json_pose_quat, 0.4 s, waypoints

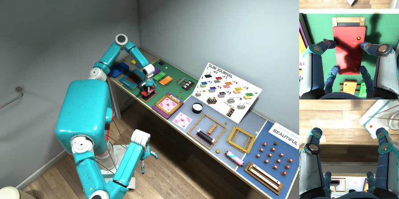R 352 -300 248, 1 -1 -100, 0 100 -1, 126, tips 0 -73 123, 72 0 123, 0 72 123, -72 0 123. L 405 343 74, -1 0 -100, -100 1 1, 69, tips 0 40 123, 43 0 124, 0 -42 124, -42 0 124. Base. Camera 379 -676 1194, 2 63 -77, 100 -4 -1
{"right": {"position": [0.352, -0.300, 0.248], "rotation": [0.004, 0.000, 1.000, -0.003], "gripper": 0.126, "thumb": [0.000, -0.073, 0.123], "index": [0.072, 0.000, 0.123], "middle": [0.000, 0.072, 0.123], "ring": [-0.072, 0.000, 0.123]}, "left": {"position": [0.405, 0.343, 0.074], "rotation": [0.003, 0.703, -0.712, -0.002], "gripper": 0.069, "thumb": [0.000, 0.040, 0.123], "index": [0.043, 0.000, 0.124], "middle": [0.000, -0.042, 0.124], "ring": [-0.042, 0.000, 0.124]}, "base": [0.000, 0.000, 0.000]}

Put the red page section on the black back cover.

{"left": {"position": [0.406, 0.341, 0.070], "rotation": [0.001, 0.702, -0.712, -0.005], "gripper": 0.054, "thumb": [0.000, 0.013, 0.114], "index": [0.004, 0.000, 0.109], "middle": [0.000, -0.004, 0.109], "ring": [-0.003, 0.000, 0.109]}}
